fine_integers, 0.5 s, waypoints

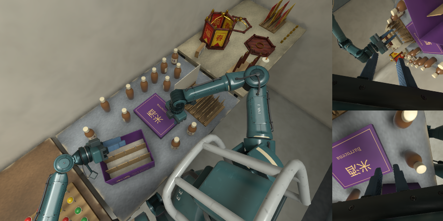R 418 -142 173, 0 0 -100, -100 -3 0, 24. L 413 143 291, -2 -95 -31, 74 19 -64, 40. Base. Camera 130 135 1008, 38 -29 -88, -54 -84 4
41847,-14151,17340,-22510,21883,17,2440,41330,14272,29111,9200,20276,-14870,3983,0,0,0

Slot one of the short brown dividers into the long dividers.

44149,-29293,16235,-23575,20802,-46,2440,39927,6783,28623,7388,17636,-17578,3983,2,-3,0
